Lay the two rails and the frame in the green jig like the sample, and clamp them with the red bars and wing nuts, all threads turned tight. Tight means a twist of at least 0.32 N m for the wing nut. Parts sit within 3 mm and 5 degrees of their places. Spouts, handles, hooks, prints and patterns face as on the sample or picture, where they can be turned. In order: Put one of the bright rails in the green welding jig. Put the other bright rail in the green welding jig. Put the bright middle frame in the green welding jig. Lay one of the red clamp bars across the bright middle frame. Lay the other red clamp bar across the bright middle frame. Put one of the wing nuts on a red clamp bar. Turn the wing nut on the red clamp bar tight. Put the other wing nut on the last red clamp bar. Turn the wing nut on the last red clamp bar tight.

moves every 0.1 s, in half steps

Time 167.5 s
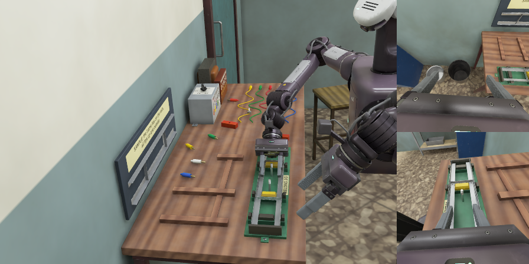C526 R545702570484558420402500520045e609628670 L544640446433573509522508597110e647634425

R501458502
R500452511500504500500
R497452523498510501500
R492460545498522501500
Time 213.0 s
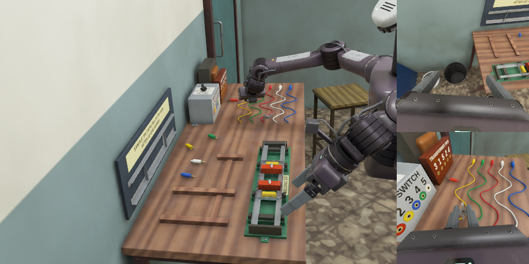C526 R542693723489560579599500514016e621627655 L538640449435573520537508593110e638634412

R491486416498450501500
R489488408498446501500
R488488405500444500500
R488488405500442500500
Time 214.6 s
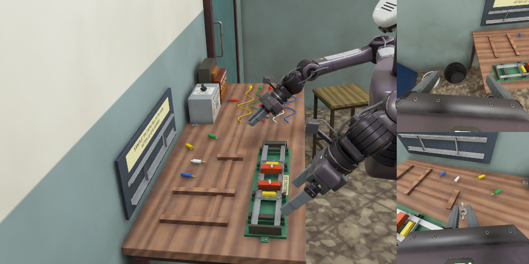C526 R536684638423561479474500596016e663628658 L538640449435573520537508593110e637634412

R504500402500444500500e462486508 Le502500499
R505500404500444500500
R506498405500446500500
R508504402499444498500
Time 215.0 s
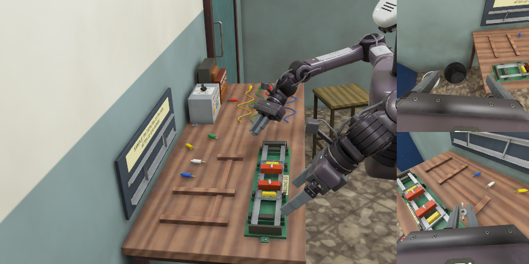C526 R536684619436561452440500580016e653625659 L538640449435573520537508593110e638633412

R509504404500444500500
R509502404500444500500
R511502407500446500500e414476490
R511502407500446500500e410476486
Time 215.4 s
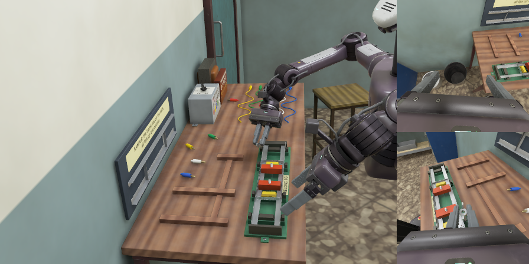C526 R538686595466561428410500543016e636621659 L538640449435573520537508593110e638633412

R512500409500444500500e404480477
R512502409500444500500e397482465
R511502412500444500500e395480457
R511504414500446500500e397482448
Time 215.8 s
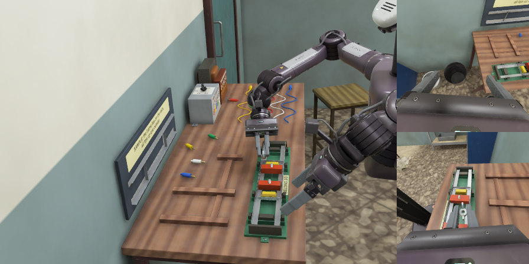C526 R541686575500561421400500500016e614617651 L538640449435573520537508593110e638633412

R511504423500452500500e407482441
R510506434501458502500
R508510450501466502500
R507514466500476500500
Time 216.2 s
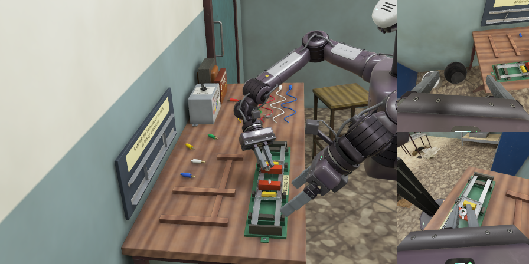C526 R542688560526561425405500468016e596613639 L538640449435573520537508593110e638634412

R505516482498488501500
R504518494498496501500
R503514501
R503508501
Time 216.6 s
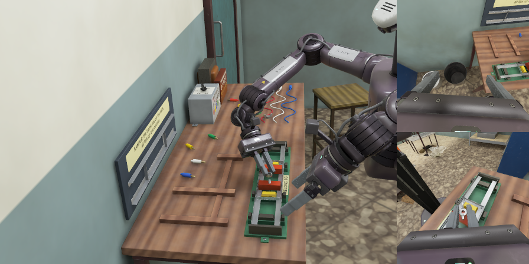C526 R543692557530561426407500462016e593615635 L538640449435573520537508593110e638634412

R503504501
hold
hold
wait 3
R503498503
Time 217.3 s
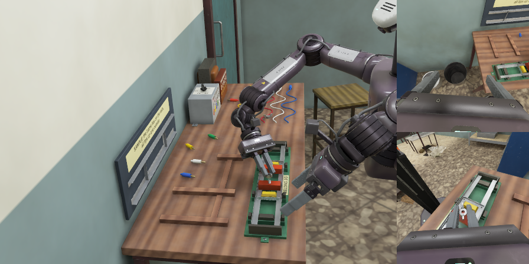C526 R543693557530561426407500462016e592615635 L538640449435573520537508593110e638634412

hold
hold
hold
R503502501
R503506501
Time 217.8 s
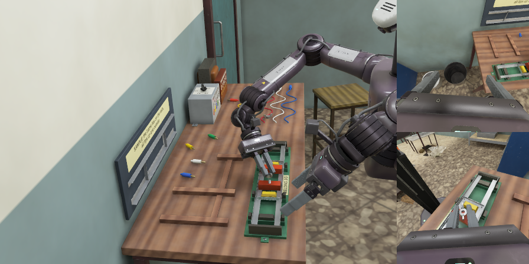C526 R543693557530561426407500462016e593615635 L538640449435573520537508593110e638634412

R504508500
R504508500
R504508500
R504508500
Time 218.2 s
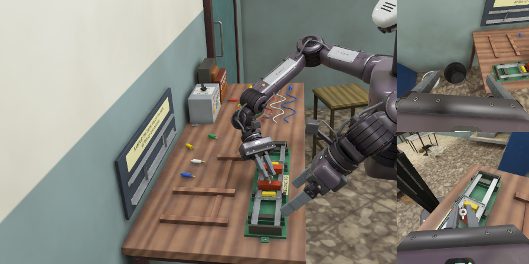C526 R543695557530561426407500462016e592616635 L538640449435573520537508593110e638634412

R504508500
R503510501
R503510501500498500500
R503510501
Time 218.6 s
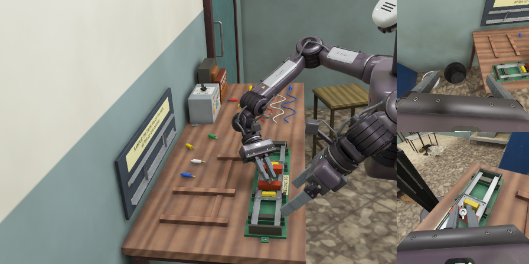C526 R543697557530561426407500462016e592617635 L538640449435573520537508593110e638634412

hold
R503498501
hold
hold
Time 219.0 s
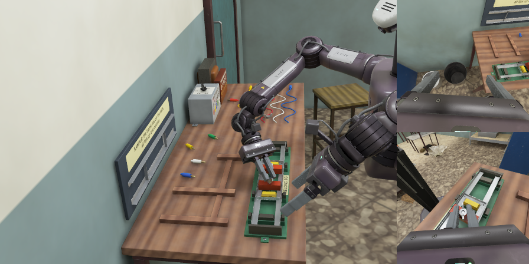C526 R543697557531561427408500461016e591617635 L538640449435573520537508593110e638634412

hold
hold
hold
R502500499502524499500
R499500498502546499500
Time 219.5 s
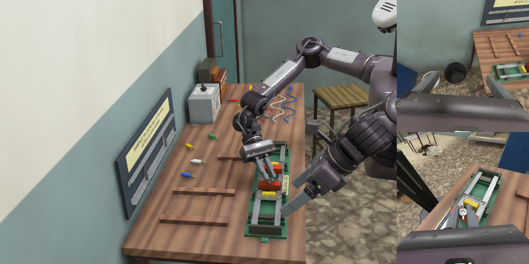C526 R543697557525561425405500468016e594618638 L538640449435573520537508593110e638634412

R499500498500558500500
R497498499500558500524
R500498500500536500500
hold
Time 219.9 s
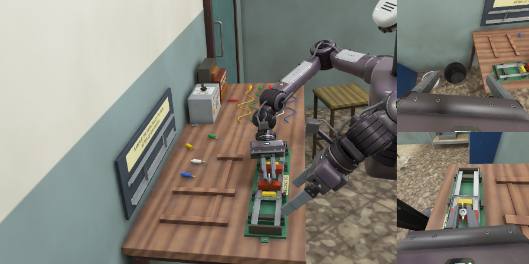C526 R542697557495561421400500506016e608625649 L539640449435573520537508593110e638634412

hold
hold
hold
hold
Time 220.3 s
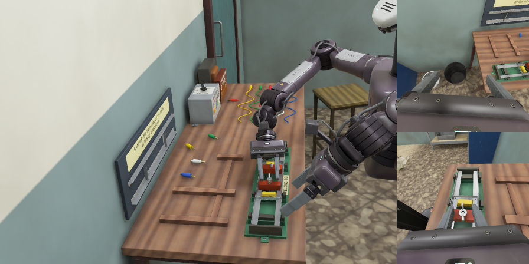C526 R542697557496561421400500506040e608625649 L538640449435573520537508593110e638634412

hold
R503500501504500500500
R503502501525500497500
R503504501547500496500
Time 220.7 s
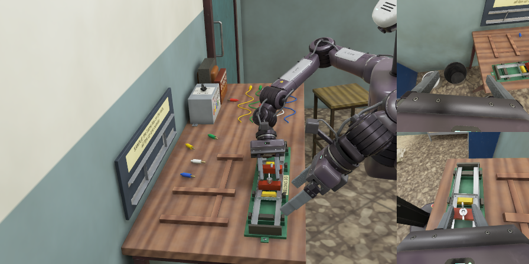C526 R542697557496571430400501506040e606622648 L538640449435573520537508593110e638634412

R501504502558500498500
R502504504560500497500
R502502505560500497500
R503500507560500497500e438428401
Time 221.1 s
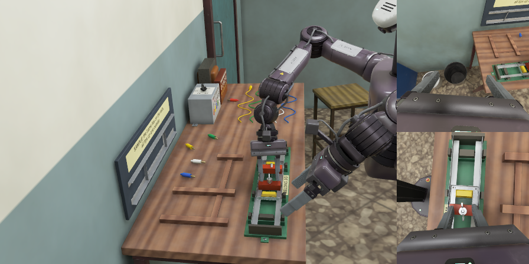C526 R542698558498595468400500506040e594608634 L538640449435573520537508593110e638634412

R504500509560500497500e440436387
R501498508556500497500
R502496504534500498500
hold
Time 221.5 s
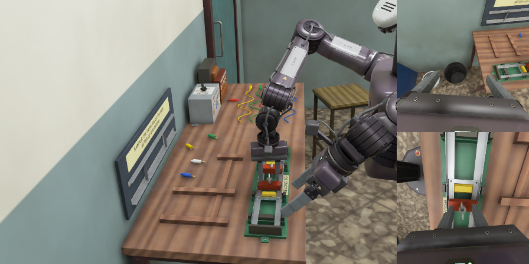C526 R542698559500600501400500506040e584597613 L538641448435573520537508593110e638633412

hold
R504500505
hold
hold
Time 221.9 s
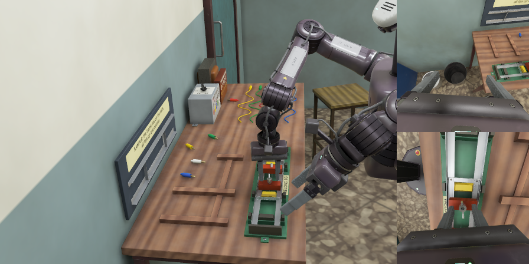C526 R542698559500600500400500506040e584597613 L538640449435574520537508593110e638633412

R503500497
R503500497
hold
hold
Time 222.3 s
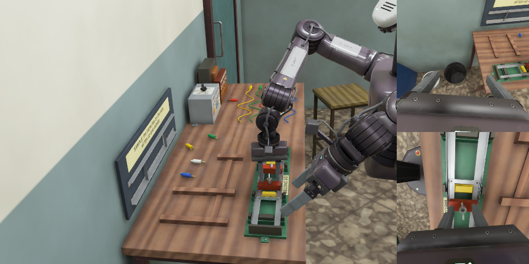C526 R542698559500600500400500506040e584597613 L538640449435573520537508593110e638633412

hold
hold
R488498483500498500500
R473496468
R467498475500496500500
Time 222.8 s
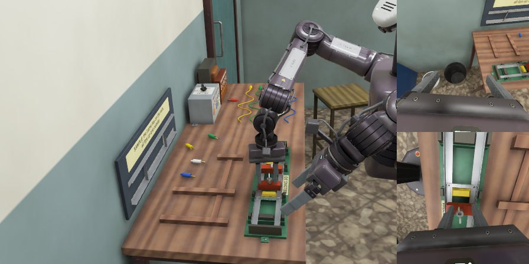C526 R539698555500600500400500505040e582598609 L538640449435573520537508593110e638633412

R467498491
R470498511500498500500
R476498529501496502500
R489500540
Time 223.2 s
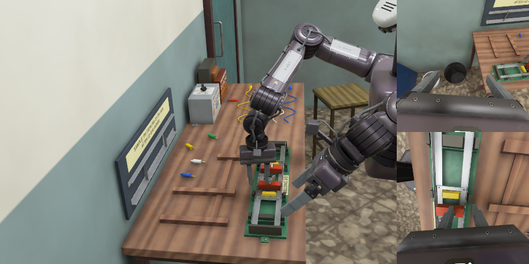C526 R533698556501600501400501502041e580598606 L538640449435573520537508593110e638633412

R505500544500498500500
R518498540500496500500
R529498526
R540500506500496500500
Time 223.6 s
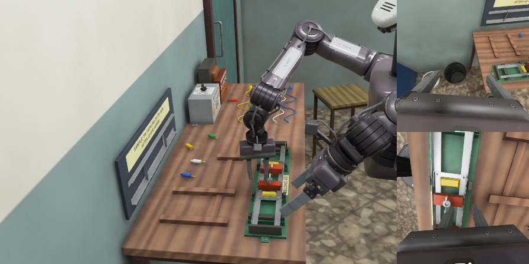C526 R535698564500600500400500500040e583597612 L538640449435574520537508593110e638633412

R539498485500496500500
R529498467
R515498451499496498500
R497500455500496500500
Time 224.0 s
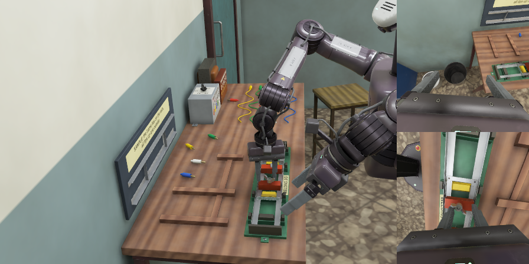C526 R540698559500600501400500498040e583597611 L538640449435573520537508593110e638634412

R483500462500496500500
R474500481
R470500501498498501500
R472498521498496501500
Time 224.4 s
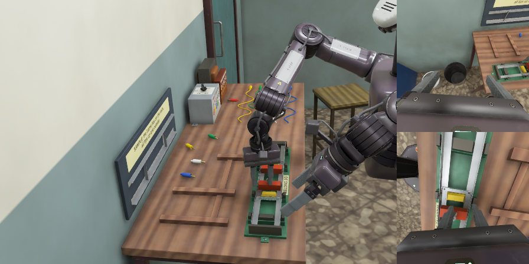C526 R536699553501600501400501496041e580598605 L538640448435573520537508593110e638633412

R481498535
R495498542500498500500
R511498543501496502500
R525500535501496502500
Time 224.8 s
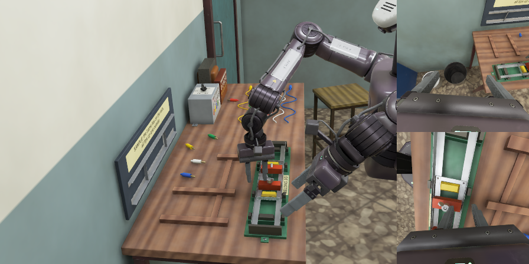C526 R532698560501600500400501493040e582597609 L538640448435573520537508593110e638633412

R535500519500496500500
R540500497
R533498476502496499500
R523500459
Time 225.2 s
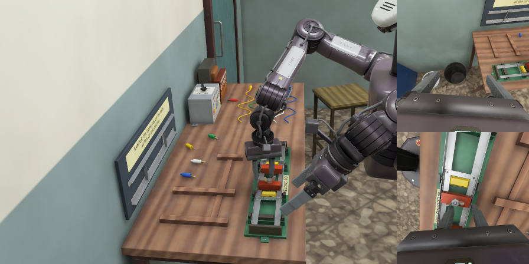C526 R539699562500600501400500490040e584596612 L538640449435573520537508593110e638634412

R510500449499496498500
R492500458
R478498470498498501500
R472498491498496501500
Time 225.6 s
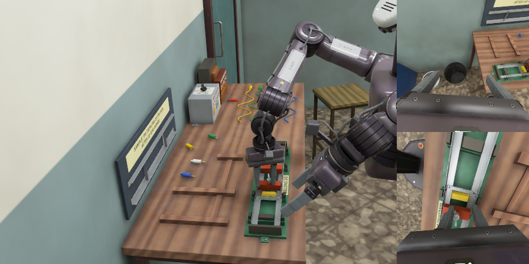C526 R538699553501600501401501488041e581597605 L538640448435573520537508593110e638633412

R469498510
R476500529499498503500
R485500540501496502500
R502498543500496500500
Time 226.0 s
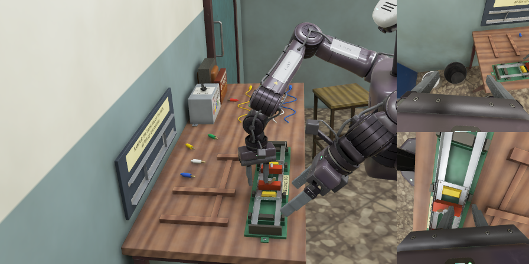C526 R532699557500600500401500485040e581598606 L538640448435573520537508593110e638633412

R516498541
R529500526500498500500
R541500508502496499500
R537498485500496500500
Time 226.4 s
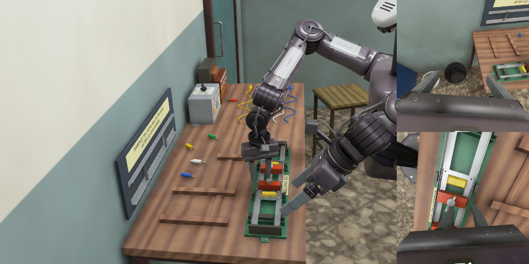C526 R537699563500600500401500484040e584596612 L538640449435574520537508593110e638633412

R531498466500496500500
R518500452500496500500e490496467
R501500453500496500500
R486500465499496498500
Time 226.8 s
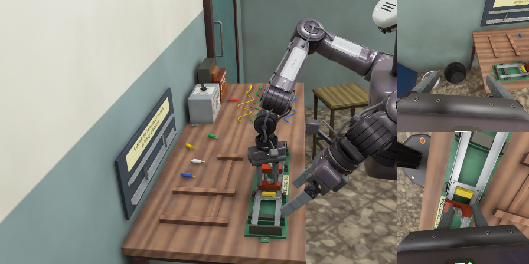C526 R540699555500600501402500480041e582596607 L538640449435573520537508593110e638634412

R474498481
R469500503498498501500
R469498518499496503500
R480498533
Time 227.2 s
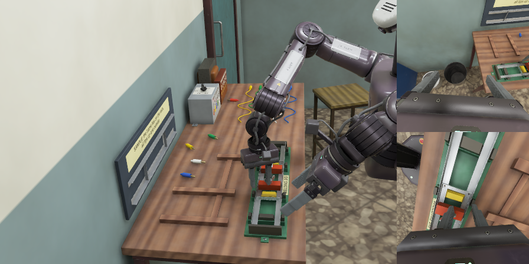C526 R535699553501600500402501479041e581597603 L538640449435573520537508593110e638633412

R492498541500496500500
R508500542
R522500534500496500500
R535500519
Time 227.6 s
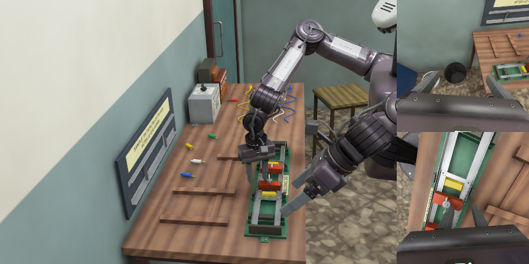C526 R534699561500600500403500476040e583596609 L538640449435574520537508593110e638633412

R541498499502496499500
R536498477502496499500
R529498463500496500500
R522500475
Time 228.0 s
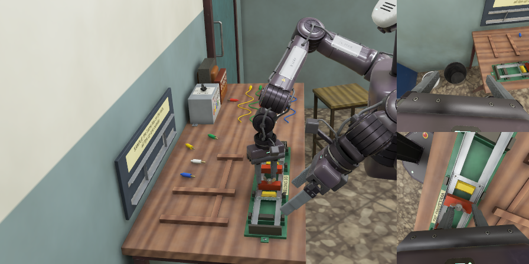C526 R540699559500600501404500473040e583595609 L538640449435573520537508593110e638634412

R518502501499500498480
R509502511
R505504506
hold
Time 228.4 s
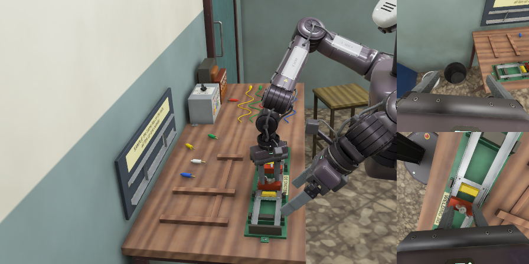C526 R542700559501600501404501473040e584595610 L538640449435573520537508593110e638633412

hold
hold
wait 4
R501498502
R502498504
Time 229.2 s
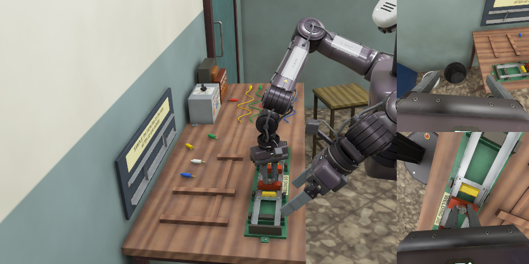C526 R543700559501600501404501473020e584595610 L538640449435573520537508593110e638634412

hold
hold
hold
R503498503500522500500
R503498503501548502500
